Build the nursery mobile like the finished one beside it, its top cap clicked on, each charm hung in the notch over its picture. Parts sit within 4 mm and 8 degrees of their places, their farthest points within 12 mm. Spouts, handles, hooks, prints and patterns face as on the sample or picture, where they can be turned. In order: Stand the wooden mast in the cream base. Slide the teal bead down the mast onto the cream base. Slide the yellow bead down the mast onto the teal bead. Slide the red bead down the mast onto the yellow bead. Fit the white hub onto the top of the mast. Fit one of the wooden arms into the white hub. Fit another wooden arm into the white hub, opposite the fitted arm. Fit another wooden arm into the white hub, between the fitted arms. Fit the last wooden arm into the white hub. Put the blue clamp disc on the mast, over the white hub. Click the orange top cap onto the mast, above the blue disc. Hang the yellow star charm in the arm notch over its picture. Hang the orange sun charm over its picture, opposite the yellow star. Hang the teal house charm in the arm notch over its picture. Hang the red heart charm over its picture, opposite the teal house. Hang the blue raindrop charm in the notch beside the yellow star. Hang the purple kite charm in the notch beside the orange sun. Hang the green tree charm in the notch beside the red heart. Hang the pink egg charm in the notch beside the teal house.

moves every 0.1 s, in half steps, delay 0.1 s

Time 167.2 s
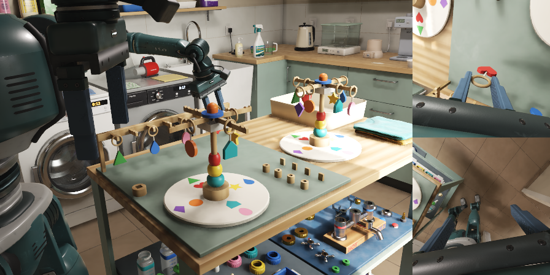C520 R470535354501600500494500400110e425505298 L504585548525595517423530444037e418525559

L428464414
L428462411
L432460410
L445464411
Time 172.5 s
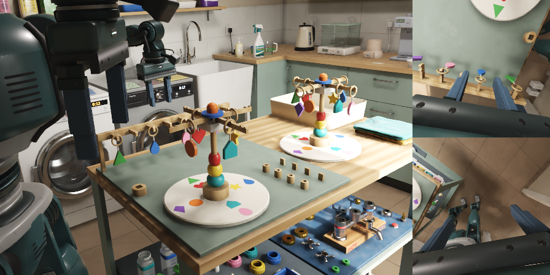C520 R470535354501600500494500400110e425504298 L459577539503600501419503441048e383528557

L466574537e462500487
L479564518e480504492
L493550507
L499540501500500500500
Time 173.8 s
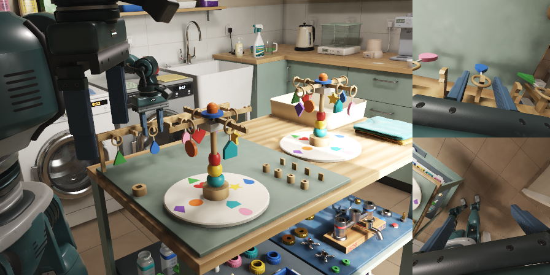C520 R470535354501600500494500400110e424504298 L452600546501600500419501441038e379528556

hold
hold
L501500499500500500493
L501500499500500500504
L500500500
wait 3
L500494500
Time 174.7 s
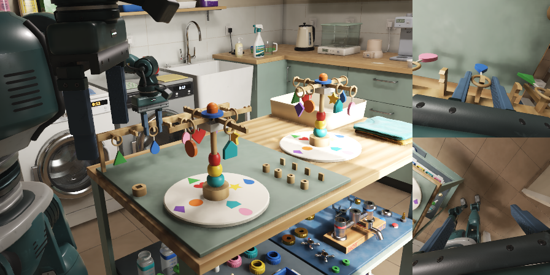C520 R470535354501600500494500400110e424504298 L452600546501600500419501441038e379528556

L503488494
L513490482
L525494469e533506510
L540494458
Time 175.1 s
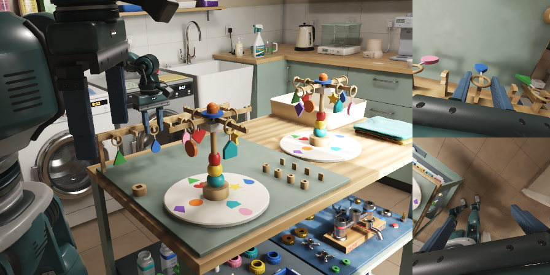C520 R470535354501600500494500400110e424504298 L455598542501600500419501441038e382528557

L554490449500504500500
L576484452500516500500
L599476458500530500500
L610470463500544500500
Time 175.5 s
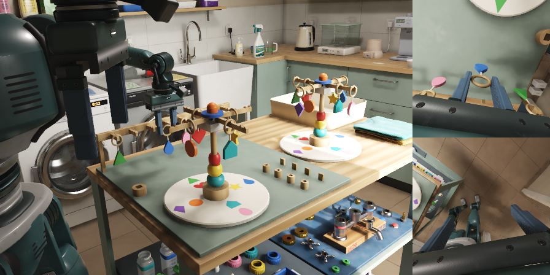C520 R470535354501600500494500400110e425504298 L468595533501600500415501448038e395527560

L612466467499554499500
L609462470499560499500
L607460469501566499500e607480474
L607460466501570499500e605476466
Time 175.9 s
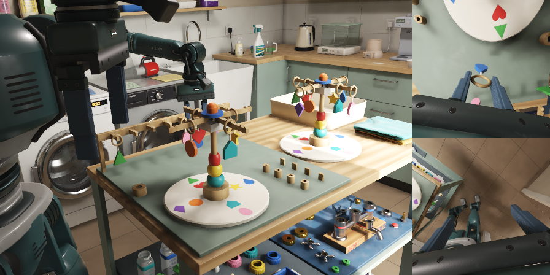C520 R470535354501600500494500400110e425504298 L492587526501600500401501487038e421524559

L607462463500572500500e600472459
L606460459499574499500
L603460453499574499500
L596462446501572499500
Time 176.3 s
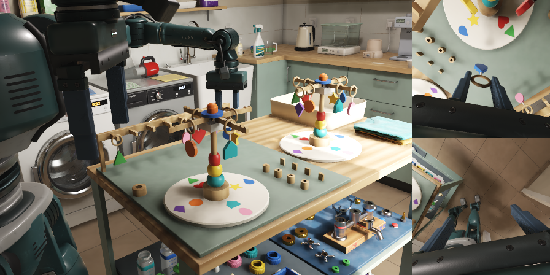C520 R470535354501600500494500400110e425504298 L515579518500600499409501541038e444519550

L589464442501568499500
L566472442500554500500
L538480445499538499500
L508488455500522497500
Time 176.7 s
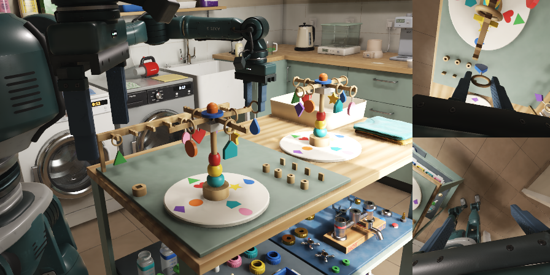C520 R470535354501600500494500400110e425504298 L533571504500600500438501579038e464516533

L489494469
L487498482500502500500
hold
L500500500
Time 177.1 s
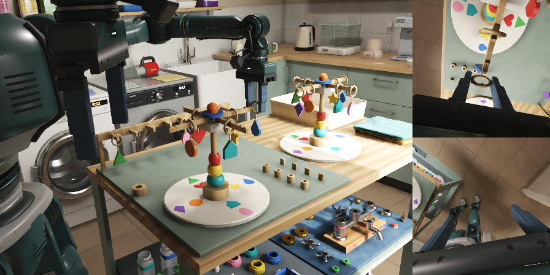C520 R470535354501600500494500400110e425504298 L531570499501600500442501581038e464515533

hold
L497500500
L492500494
L484500490
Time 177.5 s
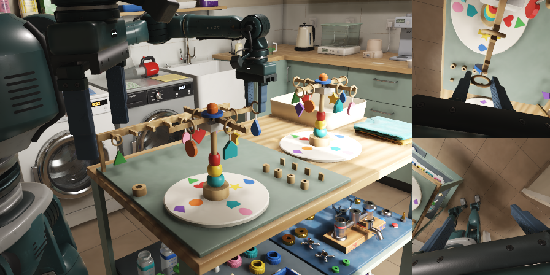C520 R470535354501600500494500400110e425504298 L530570499501600500442501581038e463515534

L473500482
L469502477
L479506484
L492510494
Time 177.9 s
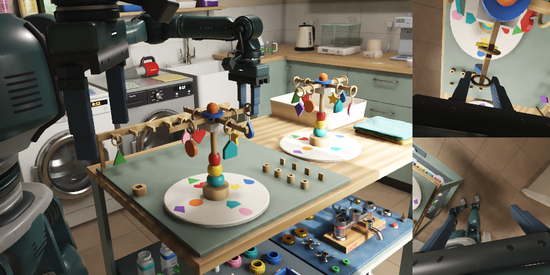C520 R470535354501600500494500400110e425504298 L525571495501600500442501581038e461515536

hold
hold
hold
L500500500500500500511
hold
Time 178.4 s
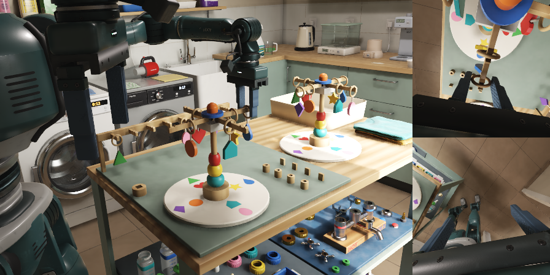C520 R470535354501600500494500400110e425504298 L525572495501600500442501581038e461516536

hold
hold
hold
hold
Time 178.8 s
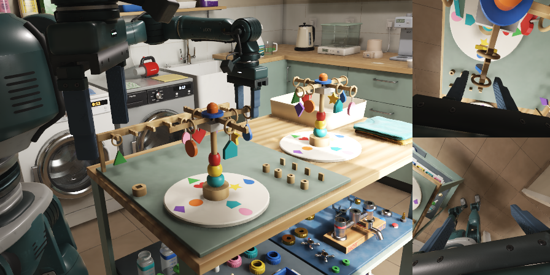C520 R470535354501600500494500400110e425504298 L525572495501600500442501581049e461516536

L500478500
L500454503
L499446507500498500500e493474501
L494452520500494500500
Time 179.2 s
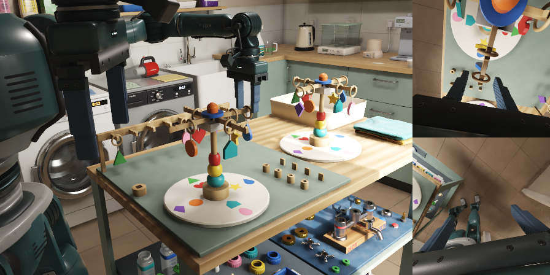C520 R470535354501600500494500400110e425504298 L525566495501600500441501581049e461513536

L490466550500482500500
L482482578500468500500
L475498602500452500500
L470510615500440500500
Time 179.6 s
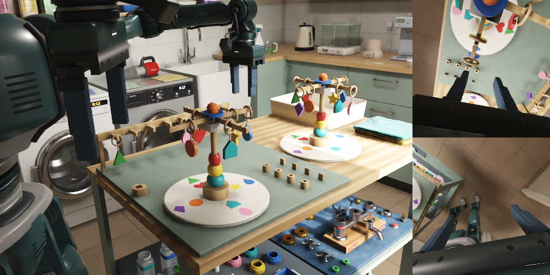C520 R470535354501600500494500400110e425504298 L522559508501600500428501569049e453512543

L470520620500436500500
L469526619500434500500
L469530619501432501500
L470532617501432501500
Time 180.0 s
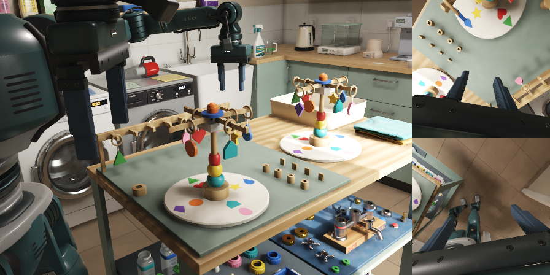C520 R470535354501600500494500400110e425504298 L516563531501600500406501533049e443516550

L470536617500434500500e460510520
L469538616500436500500
L472540613500438500500
L473548612501440501500
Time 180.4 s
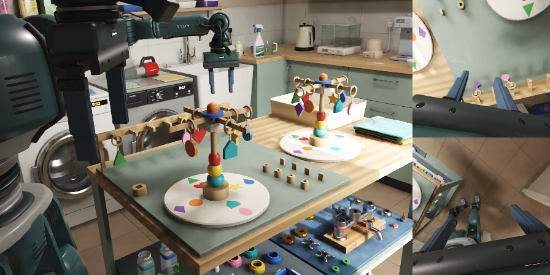C520 R470535354501600500494500400110e425505298 L509571556501600499402501482049e434519555

L479556606503446500500
L482564595501456499500
L487566566501474499500
L494564537501490499500
